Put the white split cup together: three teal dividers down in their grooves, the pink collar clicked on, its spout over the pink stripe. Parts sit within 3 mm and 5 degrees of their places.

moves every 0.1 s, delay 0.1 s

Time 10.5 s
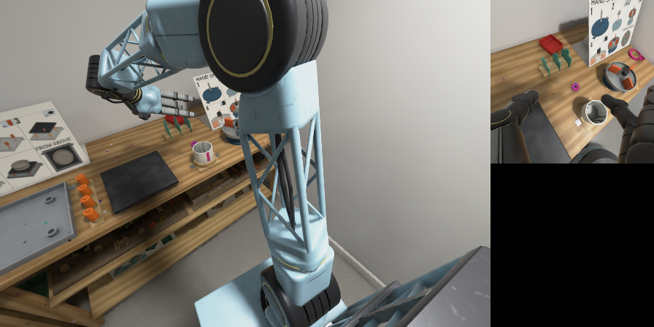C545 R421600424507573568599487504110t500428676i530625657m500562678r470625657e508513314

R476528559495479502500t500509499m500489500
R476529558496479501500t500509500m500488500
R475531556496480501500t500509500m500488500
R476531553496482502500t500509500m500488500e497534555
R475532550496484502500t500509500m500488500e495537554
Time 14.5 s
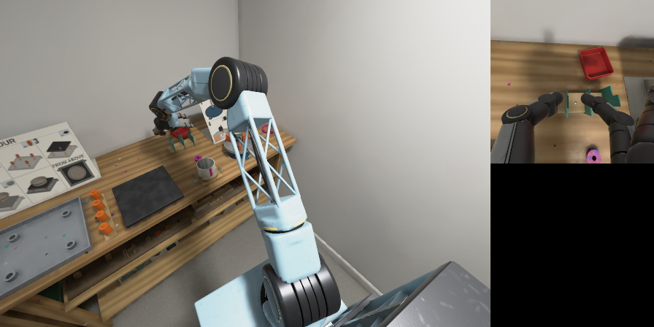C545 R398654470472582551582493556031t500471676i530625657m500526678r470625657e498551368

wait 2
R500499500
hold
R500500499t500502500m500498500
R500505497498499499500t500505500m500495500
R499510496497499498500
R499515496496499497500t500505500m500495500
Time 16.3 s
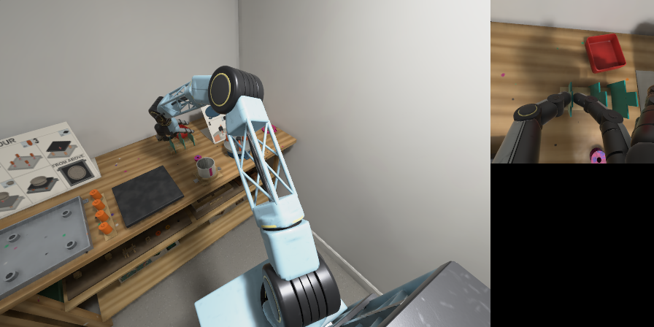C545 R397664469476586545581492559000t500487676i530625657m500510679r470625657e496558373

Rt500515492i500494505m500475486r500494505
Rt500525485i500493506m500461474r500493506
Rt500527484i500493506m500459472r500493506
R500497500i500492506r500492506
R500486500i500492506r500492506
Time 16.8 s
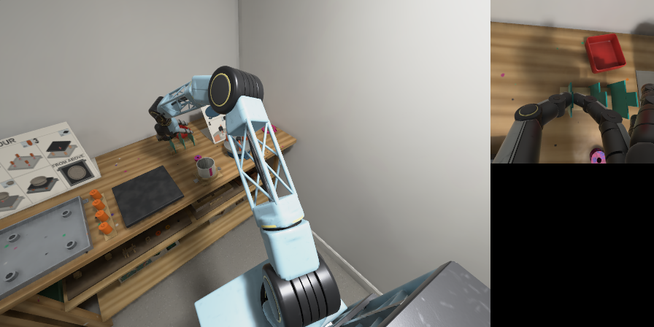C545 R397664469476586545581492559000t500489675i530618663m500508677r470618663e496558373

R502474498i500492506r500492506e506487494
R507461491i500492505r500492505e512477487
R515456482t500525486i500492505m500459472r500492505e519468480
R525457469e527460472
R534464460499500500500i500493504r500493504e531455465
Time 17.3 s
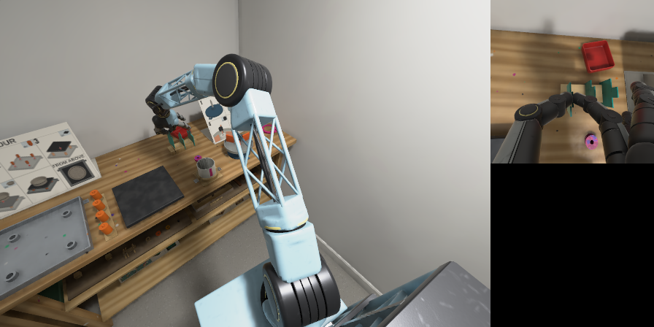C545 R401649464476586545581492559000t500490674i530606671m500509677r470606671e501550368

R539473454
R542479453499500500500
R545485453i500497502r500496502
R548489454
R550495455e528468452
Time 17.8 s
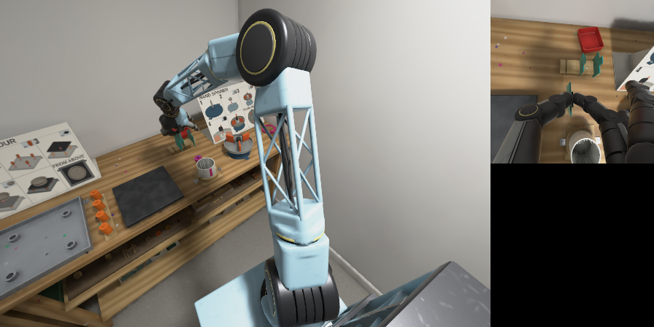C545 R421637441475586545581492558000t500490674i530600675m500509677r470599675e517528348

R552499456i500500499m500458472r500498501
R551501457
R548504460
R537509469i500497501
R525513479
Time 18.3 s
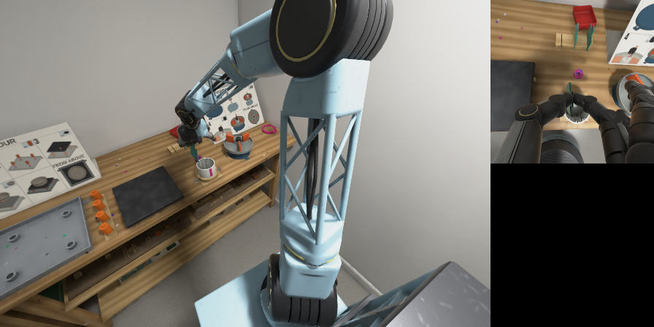C545 R445637420475586545581492558000t500490674i530599674m500509677r470597676e529514323

R511510490
R505505497
R500500500
hold
hold
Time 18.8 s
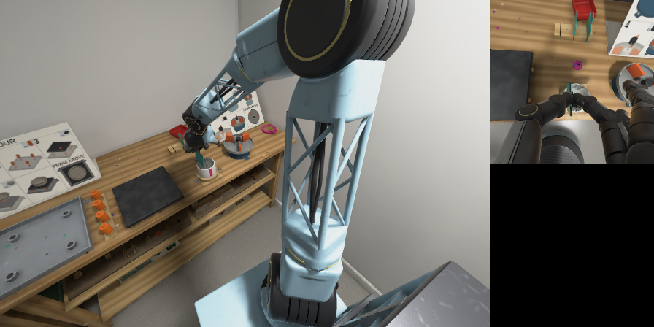C545 R450640416476586544581492559000t500490674i530596676m500509677r470597676e531512318

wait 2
R500503500500501499500
R500505501500503497500
R499506501500503496500
R498505501500503496500e495503507
R499506501500503497500e497503508
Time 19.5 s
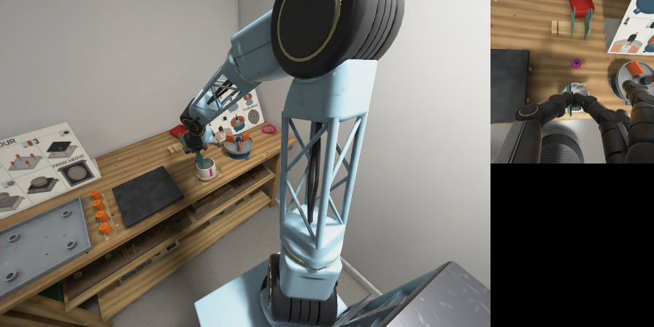C545 R450642416480587545582490556000t500490674i530596676m500509677r470597676e529513319

R501506501
R500506500
R500506499
R500507500
R500505500
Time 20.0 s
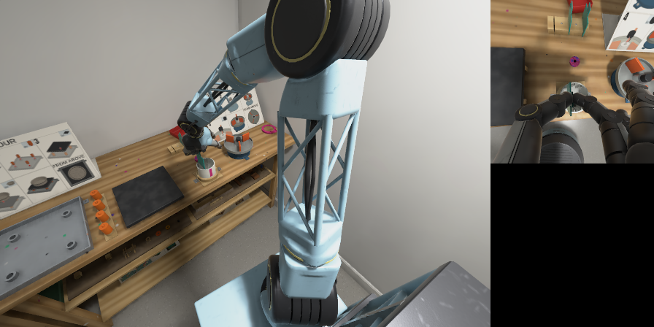C545 R450645417483587545583488554000t500490674i530596676m500509677r470597676e527514322

R500502500
hold
R500500500
hold
R500501500
R500507500
R500514500
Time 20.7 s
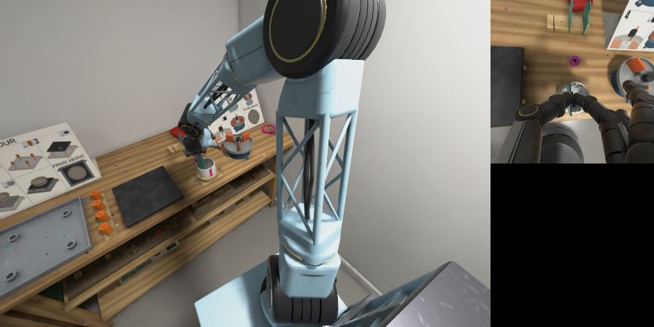C545 R450646417483587546583488554000t500490674i530596676m500509677r470597676e527514323

R500520500
R500523500
R499525500
R499525500
R500520499
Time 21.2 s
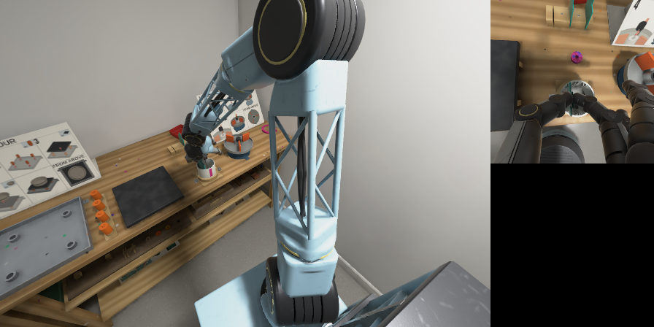C545 R450656417483587545583488554000t500490674i530596676m500509677r470597676e523517328

R500514499
R500507500
R500503500
hold
Rt500524487i500499501m500458471r500499500
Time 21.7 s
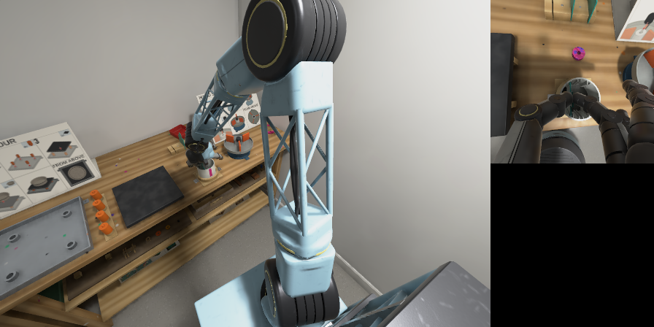C545 R450662417483587546583488554000t500490674i530596676m500509677r470597676e520518331

hold
Rt500513494m500476488
R500501500t500501500i500500499m500499500r500501500
R500502500t500499500m500501500
R500503501i500501499
R500502501t500499499m500499499
R500498500t500499499m500499499
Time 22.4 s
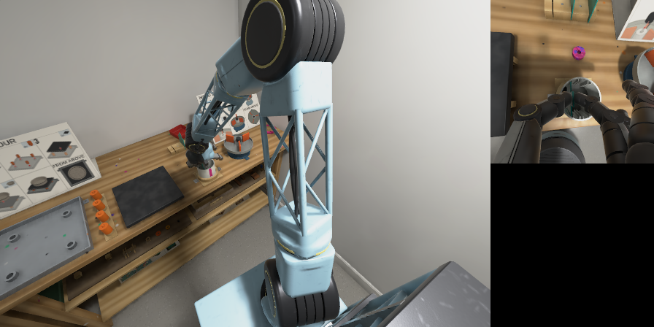C545 R450663417483587546583488554000t500488675i530595676m500511678r470597676e519518332

R500490500t500495500i500502499m500504499r500502499
R500478501t500489501i500513493m500510500r500514492
R495468509t500485501i500517491m500513500r500520487
R487464521t500490501i500521487m500509500r500520487
R476472537500499501500t500496501i500517488r500514490
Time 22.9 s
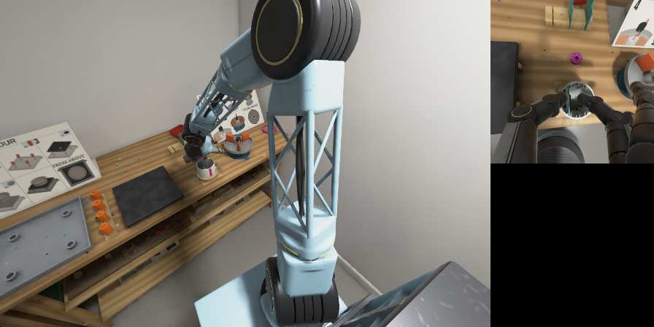C545 R448654419483587546583488554021t500477675i530609669m500521678r470611668e523517329

R468484549500498502500i500512491r500509492
R464494556500498502500m500500501r500505496e492527548
R462500558500498502500i500503497e488531550
R461504557501498503500e486535550
R463508557501498503500i500501499r500501499e484539549
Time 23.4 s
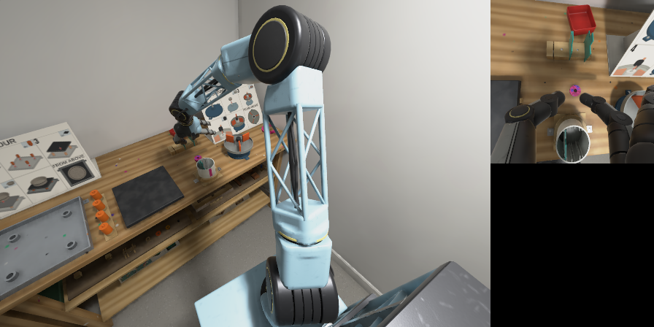C545 R432648444480587544582490557025t500475676i530623659m500523678r470624658e523527347

R463513556501498503500i500505496e481542546
R463517555i500505496
R468519547
R475518537
R484513523
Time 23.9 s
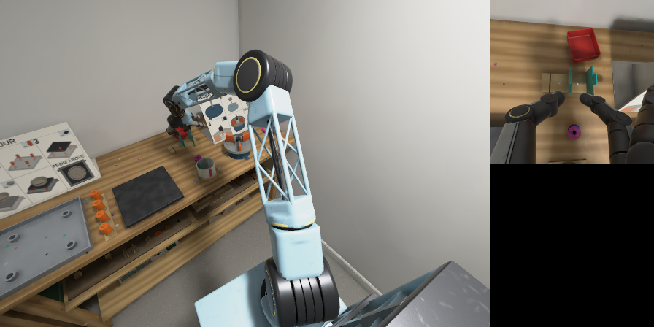C545 R414655470477587543581493558025t500475676i530624657m500523678r470625657e514549371

hold
hold
R500499500
hold
hold
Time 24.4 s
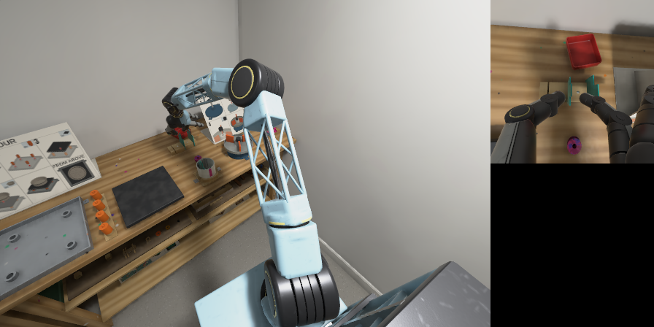C545 R411657475476586544581492558025t500475676i530624658m500523678r470625657e510555375

hold
hold
R498505503t500504500i500501499m500496500
R495510506t500505500m500494500
R494514507t500505500
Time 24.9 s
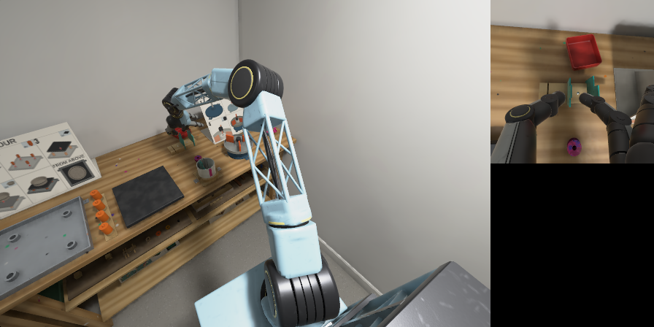C545 R411658476476586545581492558022t500477676i530623658m500522678r470625657e510555376

R494514506t500505500m500494500
R496511504t500505500m500494500
R498509503t500505500m500494500
R499506501t500505500m500494500
R500502500t500505500m500494500
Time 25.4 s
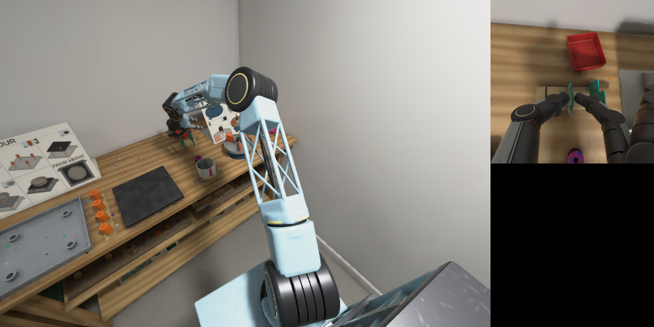C545 R409664478476586544581492558007t500483676i530623659m500514679r470625657e507561379

Rt500505500m500494500
R500500500t500505500
Rt500510496i500500499m500483492r500497503
Rt500520489i500497503m500468480r500493506
Rt500528483i500493505m500457469
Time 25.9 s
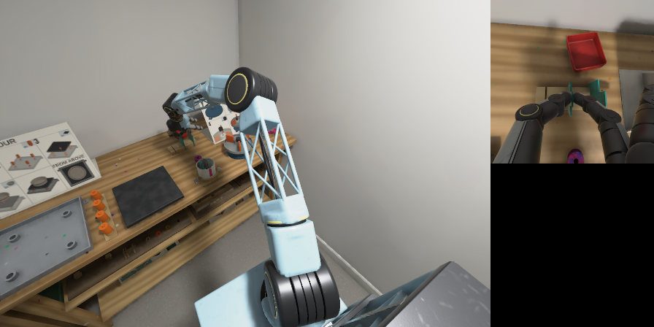C545 R408665478476586545581492558000t500488676i530621660m500509679r470624658e507561379

Rt500527484i500493506r500492506
R500498500t500527484i500492506m500457470r500492506
R500488500i500492505m500457471r500492506
R501476499i500492505r500492505e504489493
R506462493i500493504r500492505e509479487
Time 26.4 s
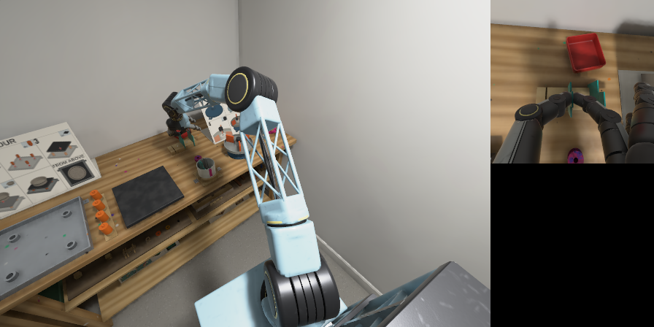C545 R408662478476586545581492558000t500489675i530609669m500508678r470612667e507560378

R512455485i500492505r500492505e516471481
R521454474i500493504r500492505e524462474
R529460464i500494503r500493504e529457467
R534467457e531456462
R538472455499501500500i500497501e531458458
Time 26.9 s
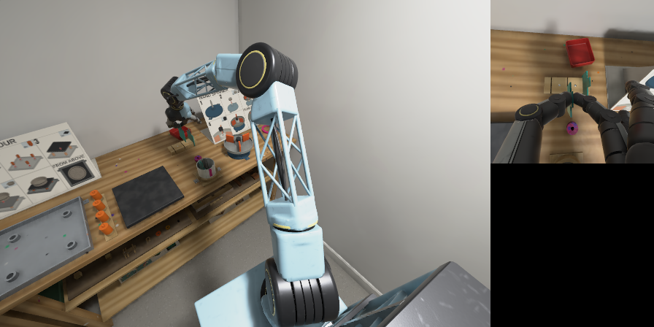C545 R418642466476586545581492558000t500489675i530599675m500508678r470600674e516545367

R540478454t500527485i500497501r500498501e530461456
R542484454e529464454
R544491454i500497501r500498501e527467454
R545496454
R546499454
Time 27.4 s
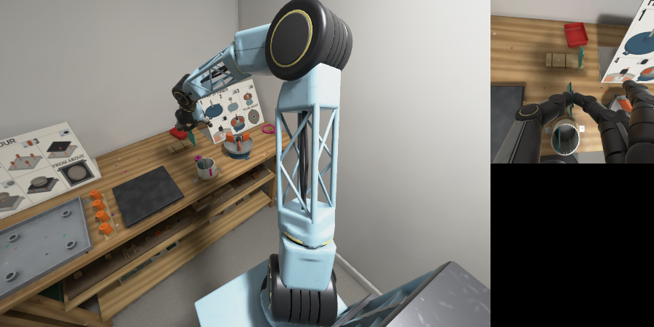C545 R436633446476586546582492557000t500489675i530595676m500508678r470598675e530524344

R545502455
R540508461499501500500
R531515469
R518523482
R507525493
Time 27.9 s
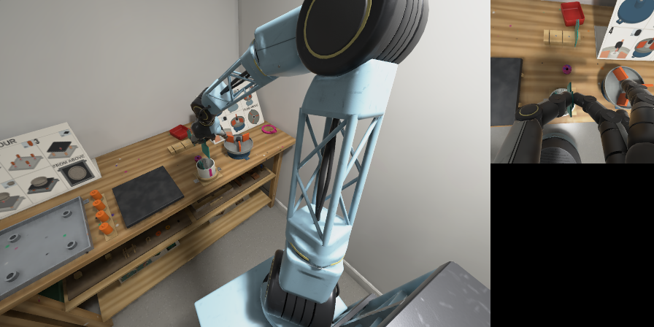C545 R457637424476586546582493556000t500489675i530594676m500508678r470597676e538513322

R501518499
R499508499
hold
hold
hold
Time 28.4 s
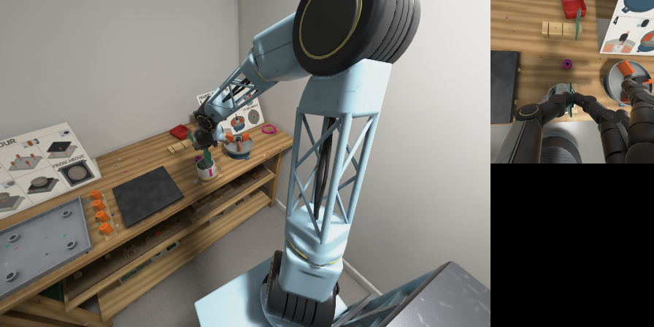C545 R458643423476586545582493557000t500489675i530594676m500508678r470597676e537514323

hold
R500500500500500499500
R500502500501500497500
R499504499502501496500
R499506499
R499506499
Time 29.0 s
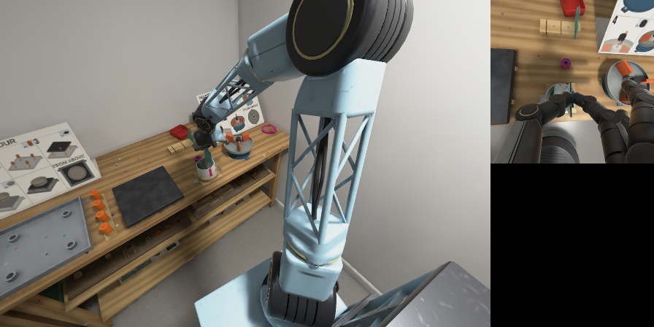C545 R458644423480586547582489556000t500489675i530594676m500508678r470597676e535514323

R500506500
R500506500
R500506500
hold
hold
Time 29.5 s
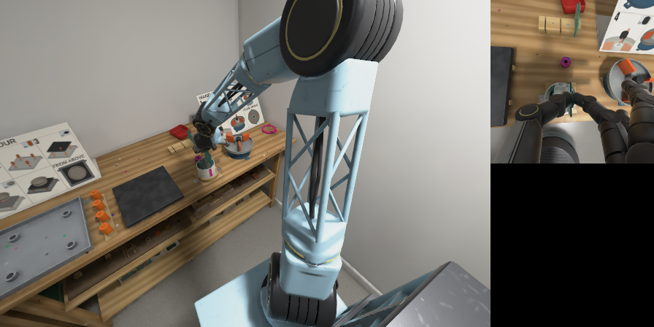C545 R458647423480586547582489556000t500489675i530594676m500508678r470597676e533515324

hold
R500507500
R500514500
R499521500e488504509
R500523500
R499525499
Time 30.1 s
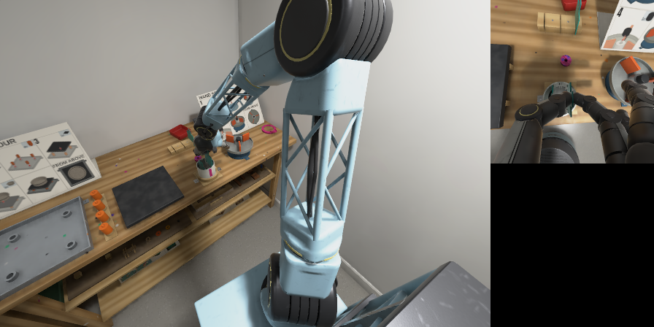C545 R458650423480586547582489556000t500489675i530594676m500508678r470597676e530516327

R500525500
R500520500
R499515499
R500508499500500499500
hold
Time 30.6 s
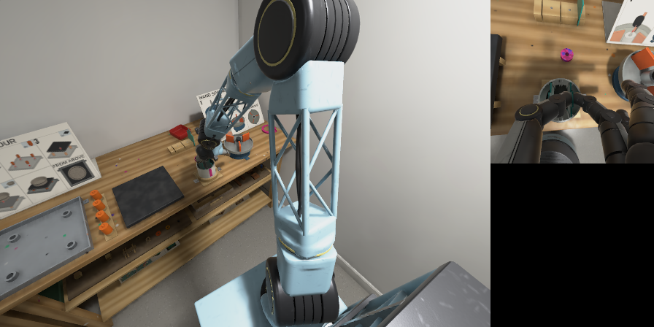C545 R458663423480586547582489556000t500489675i530594676m500508678r470597676e523518332

hold
hold
R500500500t500514494m500476488
R500501500t500501500m500499500
Rt500499500m500501500
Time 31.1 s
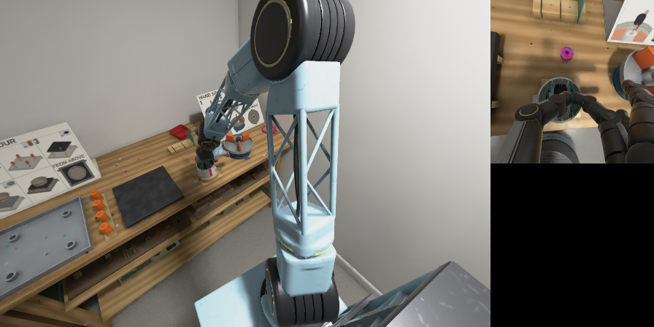C545 R458663423481586547582488556000t500489675i530594676m500508678r470597676e523518332

R500501500
R500499500t500499499m500499499
R500496500m500500499
R500485501t500495499i500502499m500504499r500502499
R499474503t500490500i500515492m500509499r500514492
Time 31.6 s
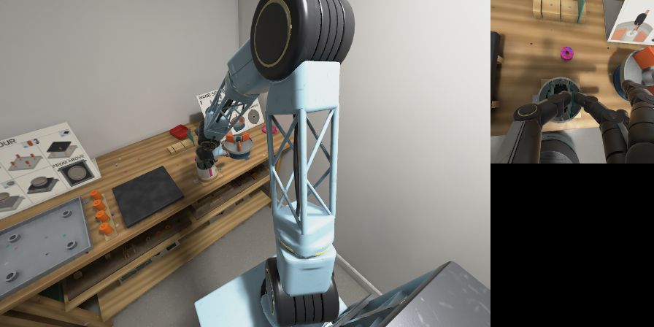C545 R458663423481586547582488556001t500487675i530594676m500511679r470597676e523518332

R493466514500501501500t500487500i500520489m500513499r500517490
R485467527500504501500t500490501i500520488m500510500r500516490
R475477542499508501500t500495501i500517488m500505501r500513491
R469488551499511501500i500511491r500510492
R466497557500514501500i500508494r500507494e472526542
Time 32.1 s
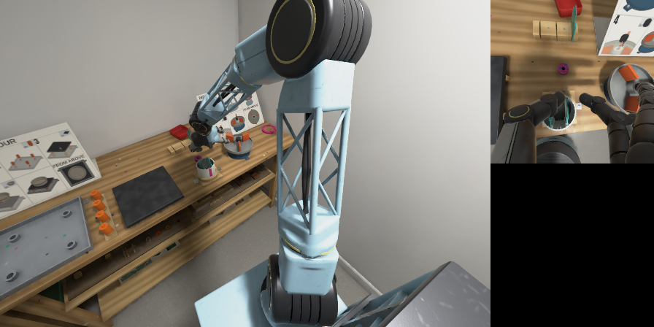C545 R452649433483586548585489551025t500475676i530617664m500523678r470616664e528519335

R466501558500516502500r500505496e465529541
R465504557501517502500r500505496e463533540
R467508557501516502500e463537541
R468512556501513501500
R470514553502510501500
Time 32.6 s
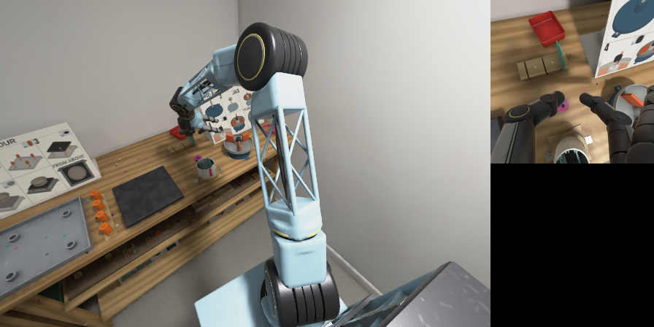C545 R437649459492587549595492529025t500474676i530625657m500523679r470624658e514535357

R475515543502506501500r500502498
R482513531
R490507517
R497502507502500500500
Rr500503497
